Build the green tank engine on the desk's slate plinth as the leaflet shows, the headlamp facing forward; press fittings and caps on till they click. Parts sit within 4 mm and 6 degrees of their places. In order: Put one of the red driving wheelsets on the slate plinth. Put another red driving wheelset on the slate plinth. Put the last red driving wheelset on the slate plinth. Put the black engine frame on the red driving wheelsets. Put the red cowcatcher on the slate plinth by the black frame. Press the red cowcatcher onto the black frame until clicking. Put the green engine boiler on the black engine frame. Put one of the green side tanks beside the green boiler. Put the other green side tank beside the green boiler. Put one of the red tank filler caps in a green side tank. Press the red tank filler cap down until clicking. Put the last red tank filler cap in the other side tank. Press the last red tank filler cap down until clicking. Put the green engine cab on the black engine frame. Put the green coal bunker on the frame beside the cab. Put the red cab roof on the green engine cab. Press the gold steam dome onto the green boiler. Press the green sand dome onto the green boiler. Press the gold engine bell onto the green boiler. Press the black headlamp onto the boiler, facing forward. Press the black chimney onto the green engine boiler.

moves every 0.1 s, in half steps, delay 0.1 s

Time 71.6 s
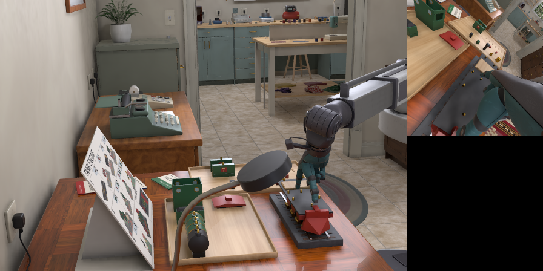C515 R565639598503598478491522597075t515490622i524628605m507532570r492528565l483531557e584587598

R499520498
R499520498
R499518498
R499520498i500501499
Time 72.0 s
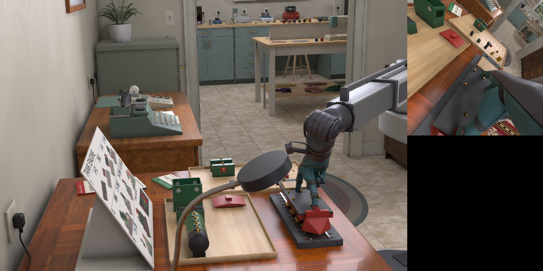C515 R565642598502598478491522597076t515489622i524629604m507532570r492528565l483531557e584589598

R498522496t500502501i500503497
R498526496502498499500t500504501i501504496
R499528498t500506502i501505495
R499528498t501508502i502502497
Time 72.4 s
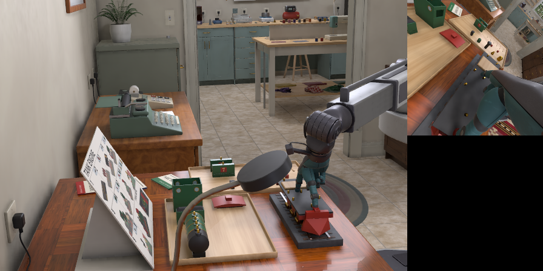C515 R565643598502597478490522597079t515488621i524632601m507532570r492528565l483531557e584590598

Rt501510502i502499500
Rt502512502i502498502
Rt501512502
Ri501497503
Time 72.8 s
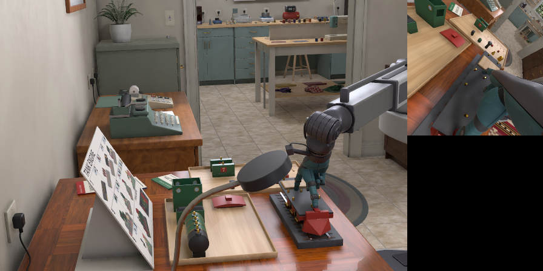C515 R565643598502597477490523597081t515488621i525636597m507532570r492528565l483531557e584590598

hold
hold
R499518498t502511502
R499512498
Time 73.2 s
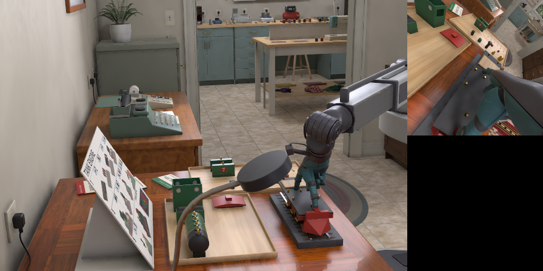C515 R565643598502597477490523597081t515489621i525637596m507532570r492528565l483531557e584590598

R499500498i501497503
R499490498t502510502i501498502
R499484498t502509502i501500500
R499482498
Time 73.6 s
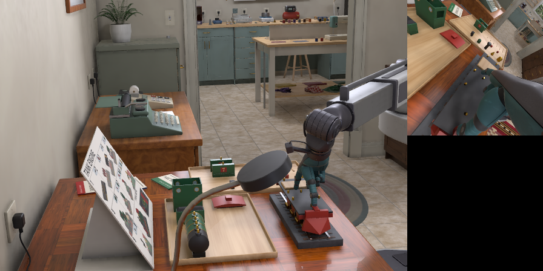C515 R565641598503597478490522597072t516496623i526634599m507532570r492528565l483531557e584589598

R499490498t500502500
Rt499501500
hold
hold
R499488498
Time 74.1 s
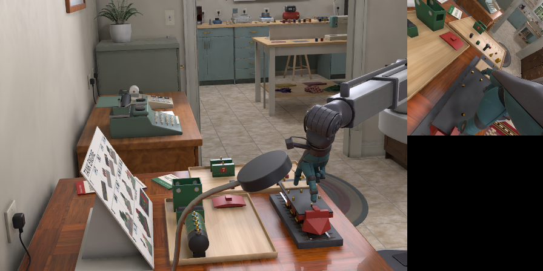C515 R565639598503598478490522597069t516500624i527635598m507532570r492528565l483531557e584586598

R499472498
R499468498
R499474498
R498486496
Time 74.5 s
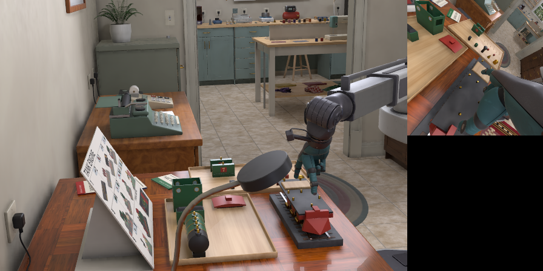C515 R565633598503598478490522597068t516500624i527635598m507532570r492528565l483531557e585582598

R498496496
hold
hold
B501500500
B508506500
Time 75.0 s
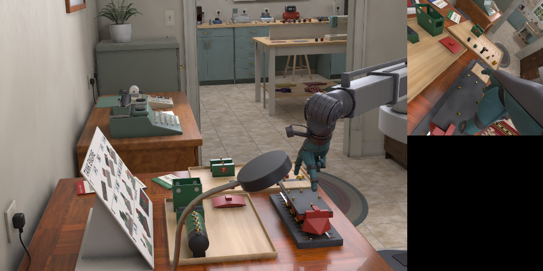C515 R565631598503598478490522597068t516500624i527635598m507532570r492528565l483531557e585580598

B519515500
B530524500
B537529501
B539530501
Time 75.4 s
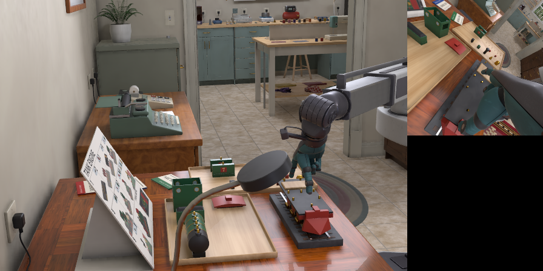C515 R559631591503598478490522597068t516500624i527635598m507532570r492528565l483531557e578580590

B534527500
B524519500
hold
hold
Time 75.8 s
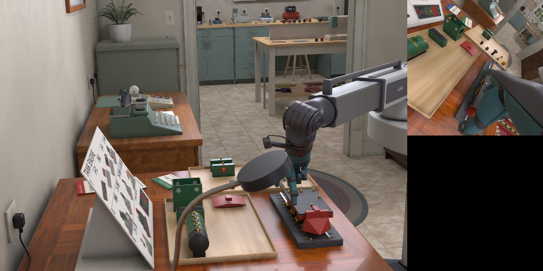C515 R548631576503598479490521597068t516500624i527635598m507532570r492528565l483531557e568579577

hold
R496508496
hold
hold
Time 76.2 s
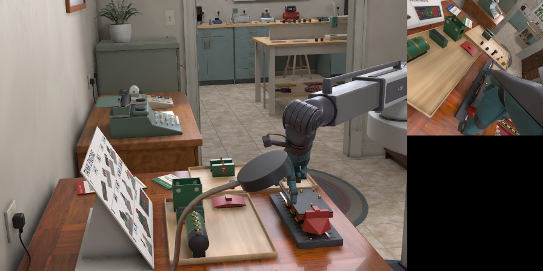C515 R549631577503598478490522597068t516500624i527635598m507532570r492528565l483531557e568580576

hold
R489506496502492499500t499490498i495490509m500502512r499502509l499501510
R476506496503484501500i489472519
R464506496503476501500
